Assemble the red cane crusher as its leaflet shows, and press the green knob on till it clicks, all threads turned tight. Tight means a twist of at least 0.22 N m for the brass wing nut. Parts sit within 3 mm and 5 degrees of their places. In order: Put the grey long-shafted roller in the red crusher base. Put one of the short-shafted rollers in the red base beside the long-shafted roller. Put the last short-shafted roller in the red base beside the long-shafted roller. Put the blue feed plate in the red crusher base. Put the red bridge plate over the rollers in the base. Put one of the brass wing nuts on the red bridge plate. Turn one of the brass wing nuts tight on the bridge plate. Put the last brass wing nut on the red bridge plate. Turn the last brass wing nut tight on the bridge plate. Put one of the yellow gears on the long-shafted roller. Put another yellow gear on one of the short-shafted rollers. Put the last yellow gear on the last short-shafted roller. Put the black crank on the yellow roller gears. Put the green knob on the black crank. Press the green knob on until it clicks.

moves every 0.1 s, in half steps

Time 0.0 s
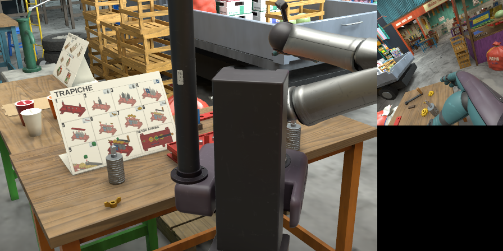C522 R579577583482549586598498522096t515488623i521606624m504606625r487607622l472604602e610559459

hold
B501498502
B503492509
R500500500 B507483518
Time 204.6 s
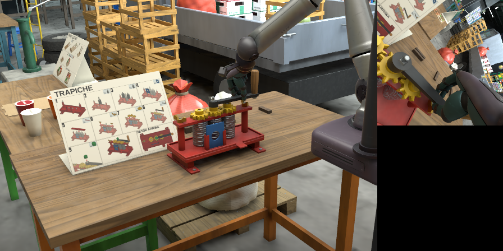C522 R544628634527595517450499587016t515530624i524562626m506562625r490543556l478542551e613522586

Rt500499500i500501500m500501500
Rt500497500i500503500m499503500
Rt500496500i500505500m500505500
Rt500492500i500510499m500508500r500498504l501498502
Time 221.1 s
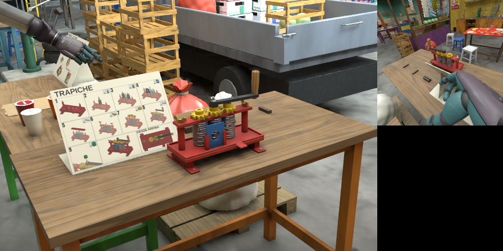C522 R403596669542574553578500438062t515497625i519600626m505547596r490540566l479539559e322519588

Ri495510497m501491470
Rm501498489
Rm500500495
hold
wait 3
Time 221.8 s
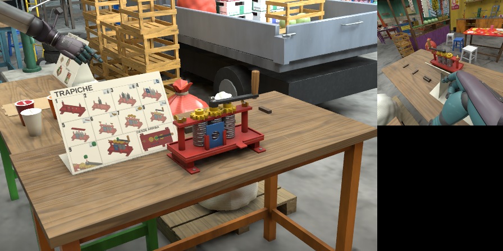C522 R403596669542574553578500438071t515488623i515605624m506544575r490540566l479539559e322519588

R494498491500502500500t500509502i500485502
R492502486500506500500t500512502i500483502
R487528476500510500500t500514501i500486501
R485562470500514500500t500510500i500489500
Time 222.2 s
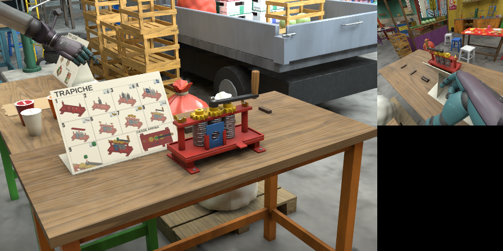C522 R402597668543574552577500436051t515500625i515589626m506544575r490540566l479539559e321518588

R485596467500516500500t500509500i500490500
R483616466500518500500t500510500i500490500
R485626467500520500500t500510500i500496500
R486628469500520500500t500508500i500497500
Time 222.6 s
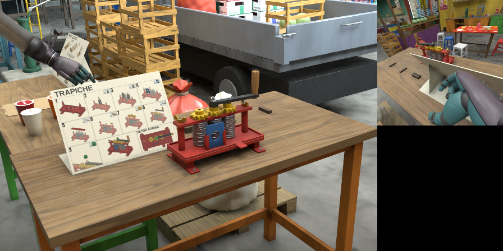C522 R400617662549574546569500428032t515513625i515578626m506544575r490540566l479539559e326522594

R487630470500520500500t500501499i500493499m500500499
R489630472500520500500t501514498i502481496m500500497r500500498l500500498
R492630475500520500500t500503499i500497499m500500499r500500499l500499500
R494630477500520500500t499500500i499507501m500500501r500500501l500500501
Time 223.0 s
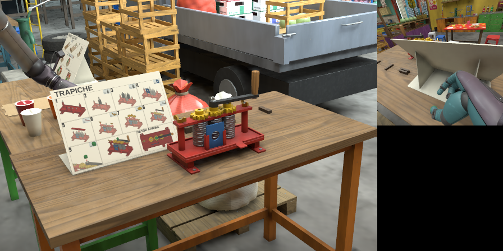C522 R399638658554574541560500420019t516521624i516568624m506543573r490540565l479539559e335530606

R500628483500520500500t499495501r500500501
R504622487500520500500
R509604494500516500500
R511582497500512500500
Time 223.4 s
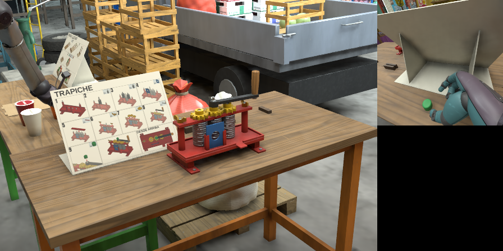C522 R400657656558574535552500414027t515517625i515576625m506543574r490540566l479539560e343544617

R508550500500508500500
hold
hold
hold
R500498497
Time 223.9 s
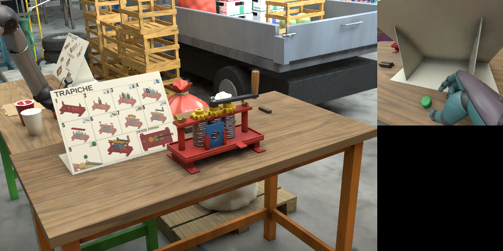C522 R401662656559574533549500413027t515517625i515576625m506543574r490540566l479539560e346549621

hold
R508506500
R523520506
R537534512
R541542516
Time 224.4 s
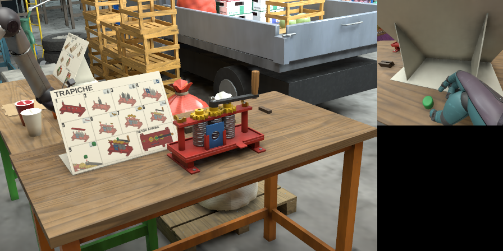C522 R403664657559574533549500413027t515517625i515576625m506543574r490540566l479539560e348552622

R538542516
R532538516
R525528511
hold
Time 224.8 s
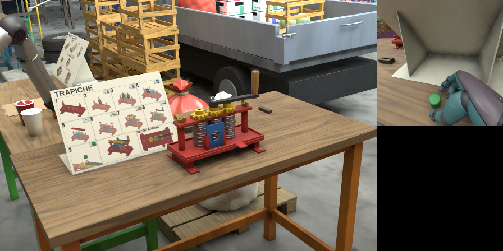C522 R409671660559574533549500413027t515517625i515576625m506543574r490540566l479539560e351559625

R507506501
hold
Rt500507500i500495500
hold
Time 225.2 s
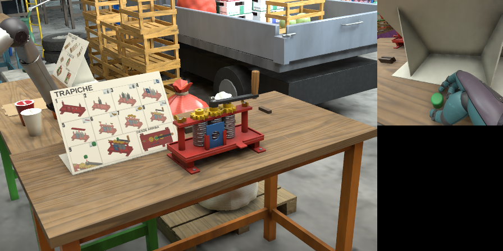C522 R410672661559574533549500413025t515518625i515575625m506543574r490540566l479539560e351560625

Rt500507500i500495500
Rt500505500i500495500
Rt500505500i500495500
Rt500505500i500495500
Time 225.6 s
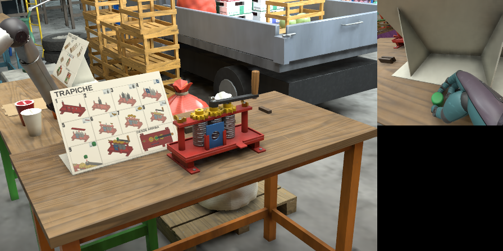C522 R410672661559574533549500413015t515526625i515569626m506543574r490540566l479539560e351560625

Rt500502499i500498499
Rt501508498i501491498m500500499r500500499l500500499
Rt501516495i502484495m500500497r500500497l501500497
Rt502520494i503480494
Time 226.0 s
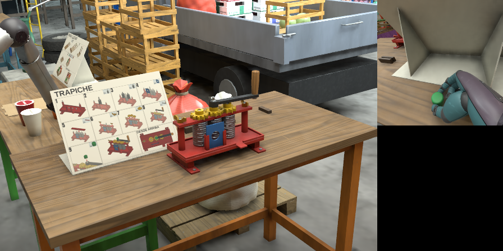C522 R410672661559574533549500413012t515527624i515567625m506543573r490540566l478539559e351560625

Rm500500497r500500497l501500497
Rt502519494m500500497r500500497
Rm500500497r500500497l500500498
Rm500500497r500500497l500500498
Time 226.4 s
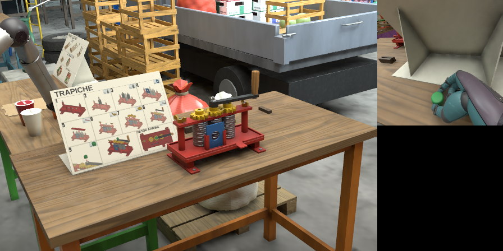C522 R410672661559574533549500413011t515529624i516566625m506544569r490540562l479539556e351560625

hold
Rm500500497r500501497l500501498
R500494497
R499474496m500500497l500501498
R497450497501498501500m500501498r499501499
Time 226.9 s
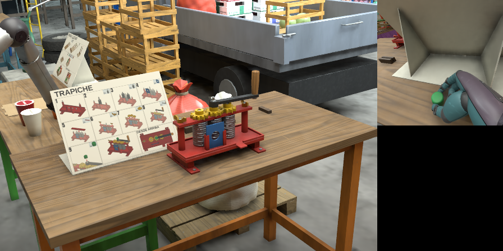C522 R410672661559574533550500413011t515529624i516566625m506544565r490541558l479540553e351560625

R497414497501494501500
R496388499500492500500
R494368500500490500500m500501499r500501499l500501499
R493358499500490500500
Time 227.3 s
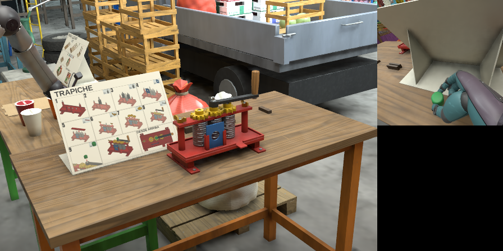C522 R410659661557574535552500415011t515529624i516566625m506545563r490541557l478541552e347548618

R492352500500488500500
R492350500500488500500
R492350500500488500500
R490350501500488500500
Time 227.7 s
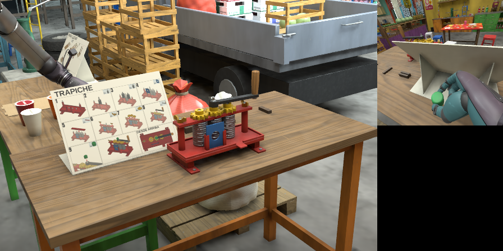C522 R409632662554574539558500419012t515529624i516566625m506545563r490542556l478542551e339533606

R490350501500490500500
R489352503500490500500
R490356501500490500500
R489368500500490500500
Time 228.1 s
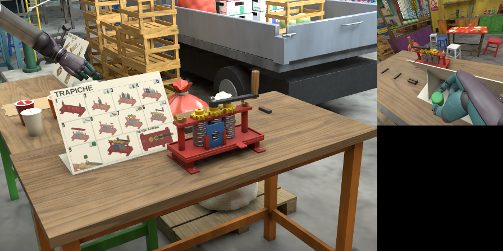C522 R407608662552574542563500422012t515529624i516566625m506545563r490542556l478542551e329523595

R490404501500490500500
R492442500
R494476500
R497490500501498499500
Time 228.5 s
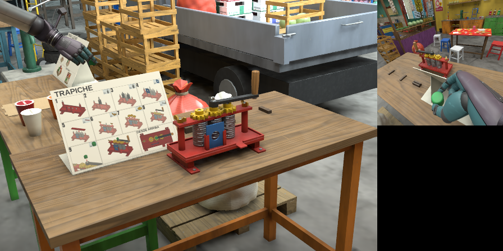C522 R405596663550575544566500425012t515529624i516566625m506545563r490542556l478542551e323519590

hold
hold
hold
hold
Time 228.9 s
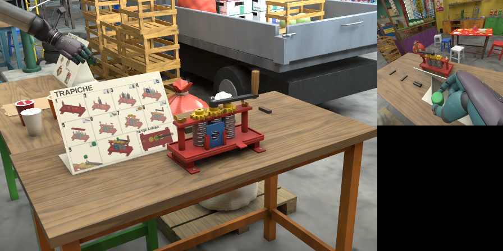C522 R405596663550574545567500425012t515529624i516566625m506545563r490542556l478542551e323519590

B500498500
B499491500
B499482500
R501498490500500500500 B498472501
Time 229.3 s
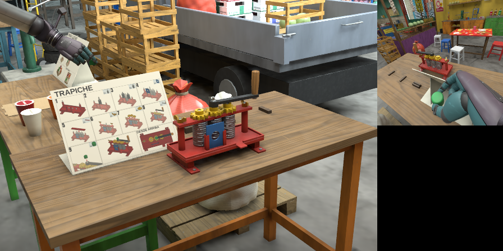C522 R407596659550574545567500425012t515529624i516566625m506545563r490542556l478542551e324519586

B497463501
B496454501
Rt503519494r500501499 B496447500
B495441501
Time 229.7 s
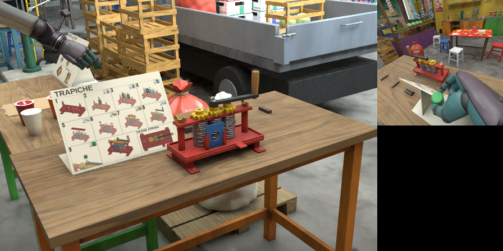C522 R415596641550574545567500425012t516529624i516566625m506545563r490542556l478542551e332519570

B495436501
B494432501
B494429501
B494427501
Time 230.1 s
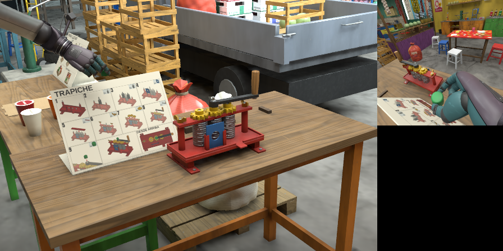C522 R427596616550574545567500426012t516529624i516566625m506545563r490543555l478542551e343519545

B495427501
B495429501
B494432502
B494436502
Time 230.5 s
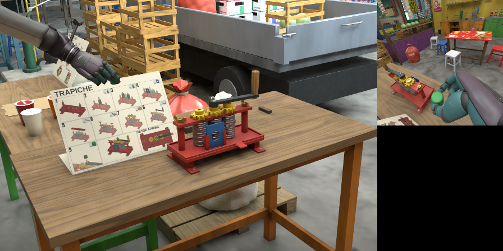C522 R438596593550574545567500426012t516529624i516566625m506545563r490543555l478542551e356519519

B495441501
B496447500
B497454500
B497462501
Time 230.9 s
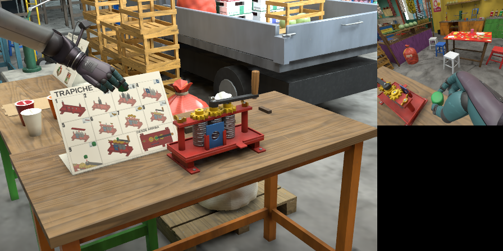C522 R449596570549574545567500426012t516529624i516566625m506545563r490543555l478542551e366519498

B498471501
R496498501 B498481500
B499491500
B500496502
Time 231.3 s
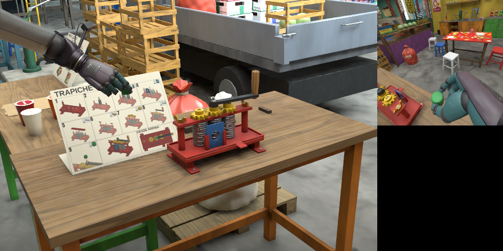C522 R451596564549574545568500426012t516529624i516566625m506545563r490543555l478542551e370519490

B500495508
B500490515
B500485522
B500479528
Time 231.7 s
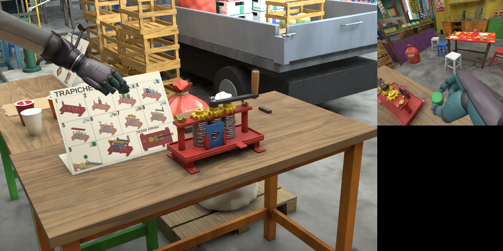C522 R448596567547574547571500430012t516529624i516566625m506545563r490543555l478542551e370519489

B500474535
B500470542
B500467549
B501463555
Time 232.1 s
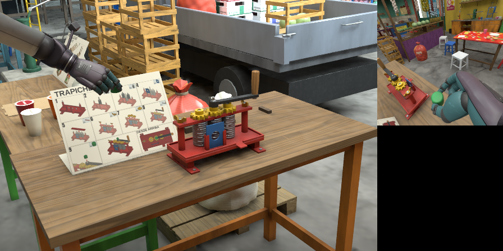C522 R441596570541574553579500439012t516529624i516566625m506545563r490543555l478542551e373519483

B501458560
B502454565
B502451569
B502449574
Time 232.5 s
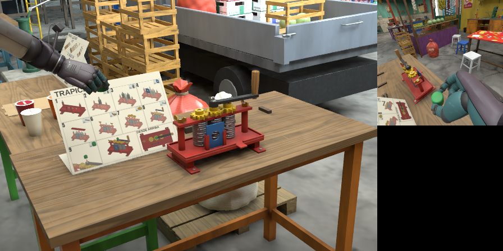C522 R430596573530574560589500455012t516529624i516566625m506545563r490543555l478542551e380519476

B502446578
B503444581
B503442584
B503441586
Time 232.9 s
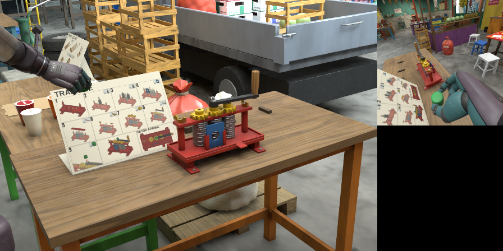C522 R417596575517574565597500474012t516529624i516566625m506545563r490543555l478542551e389519468

B503439587
B503438588
B503438589
Rt501518495i502481494 B503439589
